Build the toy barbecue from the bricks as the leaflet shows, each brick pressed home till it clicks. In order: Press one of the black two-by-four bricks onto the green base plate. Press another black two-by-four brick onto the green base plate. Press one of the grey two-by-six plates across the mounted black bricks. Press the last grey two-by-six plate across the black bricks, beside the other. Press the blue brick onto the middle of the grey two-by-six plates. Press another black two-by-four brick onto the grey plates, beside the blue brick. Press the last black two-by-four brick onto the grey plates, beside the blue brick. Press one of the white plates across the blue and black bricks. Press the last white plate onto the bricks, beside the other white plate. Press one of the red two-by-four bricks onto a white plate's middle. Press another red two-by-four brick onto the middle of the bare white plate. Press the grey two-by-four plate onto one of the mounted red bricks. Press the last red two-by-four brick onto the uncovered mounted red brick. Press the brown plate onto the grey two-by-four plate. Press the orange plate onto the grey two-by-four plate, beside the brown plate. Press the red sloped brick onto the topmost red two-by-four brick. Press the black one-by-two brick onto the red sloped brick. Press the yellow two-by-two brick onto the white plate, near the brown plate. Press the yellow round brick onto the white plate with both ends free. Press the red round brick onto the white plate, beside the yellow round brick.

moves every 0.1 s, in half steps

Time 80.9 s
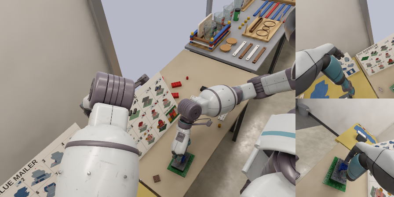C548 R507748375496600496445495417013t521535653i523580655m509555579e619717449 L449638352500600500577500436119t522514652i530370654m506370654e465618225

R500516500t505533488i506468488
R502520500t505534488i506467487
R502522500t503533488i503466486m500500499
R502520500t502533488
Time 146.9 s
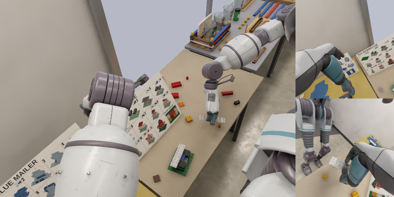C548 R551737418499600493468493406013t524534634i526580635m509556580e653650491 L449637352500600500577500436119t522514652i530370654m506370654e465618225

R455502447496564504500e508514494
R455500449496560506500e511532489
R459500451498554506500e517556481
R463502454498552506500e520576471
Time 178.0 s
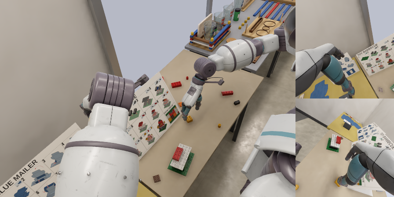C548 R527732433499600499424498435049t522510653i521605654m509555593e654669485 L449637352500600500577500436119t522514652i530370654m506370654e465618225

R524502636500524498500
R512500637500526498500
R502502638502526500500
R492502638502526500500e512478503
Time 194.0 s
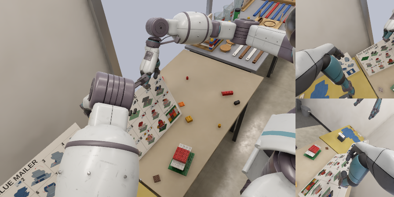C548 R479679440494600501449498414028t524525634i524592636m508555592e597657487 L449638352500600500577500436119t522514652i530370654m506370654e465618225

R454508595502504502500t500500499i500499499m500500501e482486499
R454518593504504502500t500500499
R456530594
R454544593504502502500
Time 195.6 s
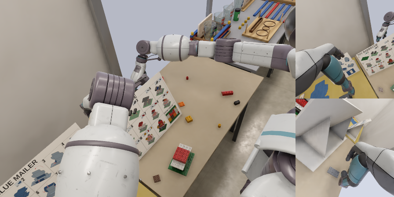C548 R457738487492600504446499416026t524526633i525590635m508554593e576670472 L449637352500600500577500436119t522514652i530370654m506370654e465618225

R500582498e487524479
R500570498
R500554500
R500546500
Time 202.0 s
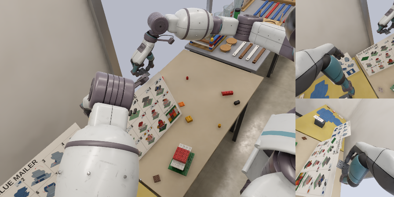C548 R471680457494599509415499447013t524534634i526580636m509556579e601653489 L449637352500600500577500436119t522514652i530370654m506370654e465618225

R550502401498536502500e542508506
R548504401498536500500
R546500401498536500500
R548506403496538500500
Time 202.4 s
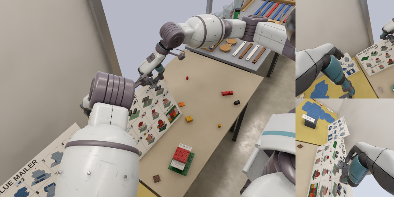C548 R481681437495599509405498470013t524534634i526580636m509556579e607655490 L449637352500600500577500436119t522514652i530370654m506370654e465618225

R548512401498538500500
R548518401498538500500
R546532401500536500500
R546544401500538500500
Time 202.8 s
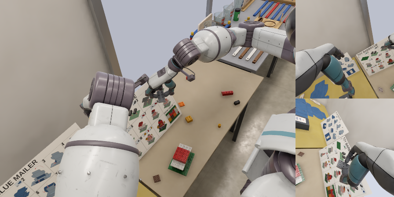C548 R491686418497600509400497495013t524534634i526580636m509556579e605661487 L449637352500600500577500436119t522514652i530370654m506370654e465618225

R548558401500538500500e454554467
R548572401500538500500e450566459
R548586401502538500500e447580447
R548596401502538500500e446592433
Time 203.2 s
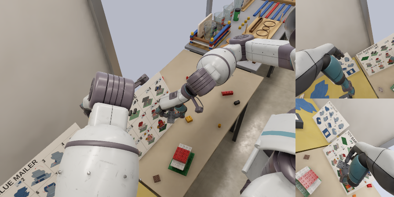C548 R501701398499600509403497522013t524534634i526580636m509556579e596674479 L449638352500600500577500436119t522514652i530370654m506370654e465618225

R546602403502536500500e453598423
R544606406502534500500e461600418
R539604418502528500500e477590422
R530596438500522500500e490572435
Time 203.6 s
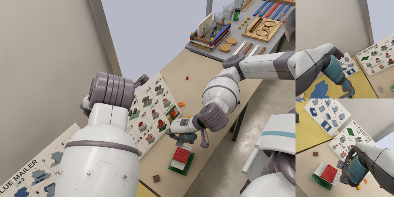C548 R509721381500600509410496543013t524534634i526580636m509556579e588693464 L449638352500600500577500436119t522514652i530370654m506370654e465618225

R518562465500514498500e498542462
Rt501503499i501495497
hold
hold
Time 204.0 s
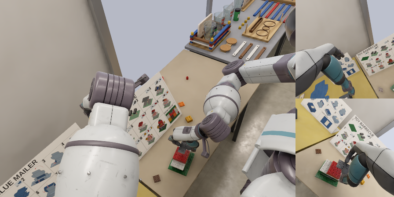C548 R511727378501600509412496547014t525534634i527579635m509556579e588699459 L449637352500600500577500436119t522514652i530370654m506370654e465618225

hold
R502530494500502500500
R505558490
R507566490500502500500
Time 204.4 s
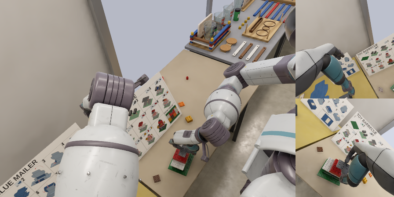C548 R511734376501600509412497548014t525534634i527579635m509556579e590701457 L449638352500600500577500436119t522514652i530370654m506370654e465618225

R502550496e514512497
R500536500e508504500
R500526500
R500512500
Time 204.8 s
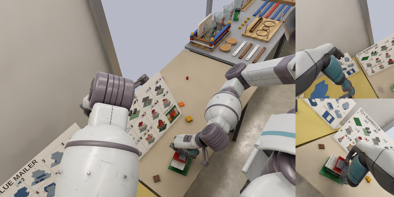C548 R511741376501600509412496548014t525534634i527579635m509556579e592703457 L449638352500600500577500436119t522514652i530370654m506370654e465618225

R500506500
hold
hold
hold
R502502500490500501500
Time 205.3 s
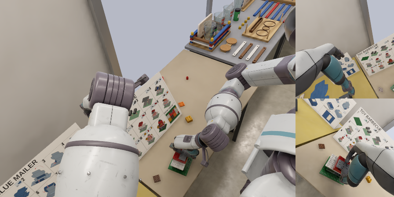C548 R511741376501600509412497548014t525534634i527579635m509556579e593703457 L449638352500600500577500436119t522514652i530370654m506370654e465618225

R502504500484500503500
R504504502486500503500
R502504500
R500506500
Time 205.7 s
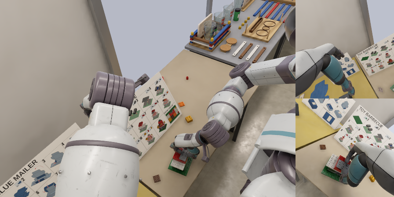C548 R512742376499600501412499548014t525534634i527579635m509556579e598704459 L450637352500600500577500436119t522514652i530370654m506370654e465618225

hold
R498504500
R500504500
hold
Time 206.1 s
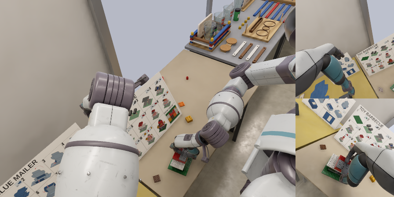C548 R511742376499600501412499548014t525534634i527580635m509556579e598704459 L449638352500600500577500436119t522514652i530370654m506370654e465618225

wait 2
R500502500t500502499i500498499
R500500500t501500500i500499500
R500498500t500499500i500501500
hold
R500498500t500498500i500502500
R500498500t499496500i499505500m500499506
R500492500t499496499i499507500m500498509
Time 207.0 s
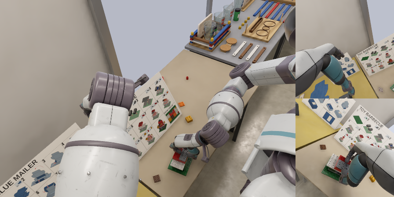C548 R511742376499600501412499548017t525531634i526582635m509556580e598704459 L449638352500600500577500436119t522514652i530370654m506370654e465618225

R500488500t499503499i500498500m499499513
R500484500t499506500
R500484500t500505500i500495500e492490506
Rt500504500i500496500e496492506
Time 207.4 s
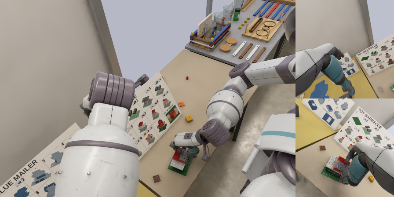C548 R512739376499600501412499548013t524534633i526581635m508554593e597703459 L449638352500600500577500436119t522514652i530370654m506370654e465618225

R500498500502498502500i500496501
R502504500502500504500i500496500
R502502500502500504500t500502500i501495500
R502500500502500504500t500503500i501495500
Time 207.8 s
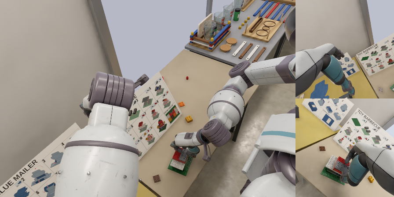C548 R512739376497600502412496548008t524537633i526576635m508554593e598703459 L449638352500600500577500436119t522514652i530370654m506370654e465618225

R502502500502500504500t500503500i501495500
R502502500502500504500t500504500i500496500
R502504500502500504500t500504500
R502504500t500504500
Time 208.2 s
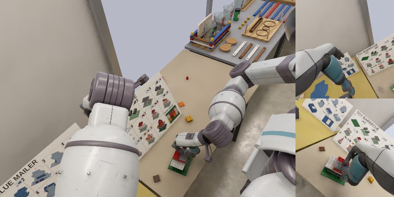C548 R512739376494600503412493548001t524541633i527571636m508554593e599703459 L449638352500600500577500436119t522514652i530370654m506370654e465618225

R500508500t500504500
R500512502t500500499i500498499
R500516500t501503498i501496498m501500497
R500518500t500502500i500500501m501500500
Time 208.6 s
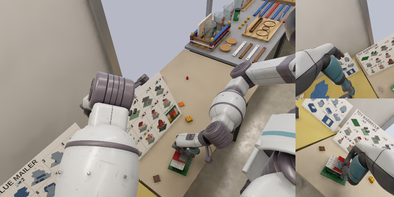C548 R512741376494600503413493548000t524544632i527569634m508554592e600704459 L449637352500600500577500436119t522514652i530370654m506370654e465618225

R500522500t500502500i500500501
R500526500t500503500i500499500m500500498
R500532502t501504499i501496499m500499496e506504500
R500532502t501503500i500497500e506502502
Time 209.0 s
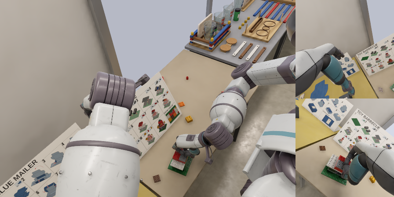C548 R512742376493600503413492548000t524548630i528567632m509554590e600704459 L450637352500600500577500436119t522514652i530370654m506370654e465618225

R500536502m500500496
R502536502m500500496
R502536502
Rt501501502i500498502m500500496
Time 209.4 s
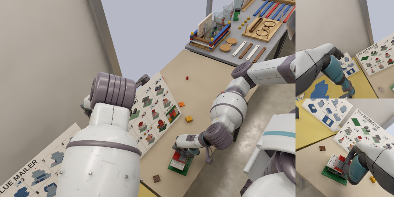C548 R512743376492600503413492548000t524549628i528566631m509554585e601704459 L450638352500600500577500436119t522514652i530370654m506370654e465618225

Rt501502502m500500496
Rm500500496
R502532502m500501497
R502526502
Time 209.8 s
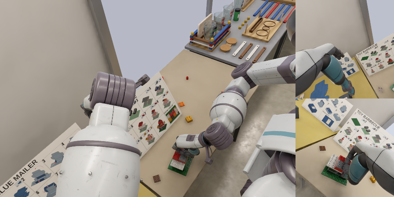C548 R512742376492600503413492548000t524549629i528566631m509554581e601704459 L450638352500600500577500436119t522514652i530370654m506370654e465618225

R502520502
R500514502m500501498
R500508502
R502502502t501501501i500499501
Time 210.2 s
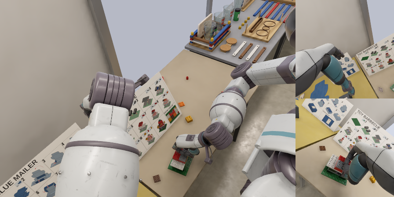C548 R512742376493600503413493548000t524549630i528566632m509556579e600704459 L450638352500600500577500436119t522514652i530370654m506370654e465618225

R502498502t501500501i500500501m500500501
R500492502t500497502i499504502m500499506
R500484500t500493502i499508502m500499507e490490505
R500476500t500493502i499509502m500498510
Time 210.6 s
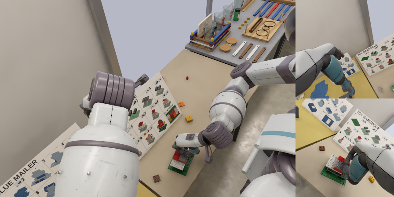C548 R512740376494600503412493548000t524547632i527569634m509555583e599704459 L449637352500600500577500436119t522514652i530370654m506370654e465618225

R500472500i499506501m499499509
R500472500m499500507
R500476498
hold
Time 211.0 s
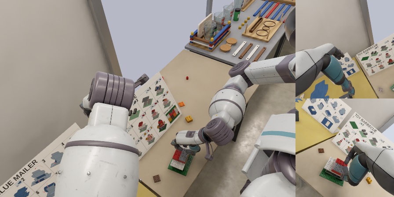C548 R512735376494600503412493548003t524542633i527576635m508554592e597702460 L449637352500600500577500436119t522514652i530370654m506370654e465618225

hold
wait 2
Rt500499501i500502502
Rt500490510i497512512
Rt500471519i495532519
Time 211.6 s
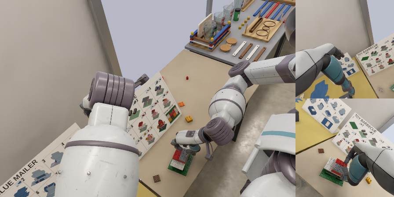C548 R512734376494600503412493548007t524539636i526579640m508554593e597702460 L449637352500600500577500436119t522514652i530370654m506370654e465618225

Rt500459519i496545515
Rt498460510i498538505
Rt498471500
Rt497485497i500508498
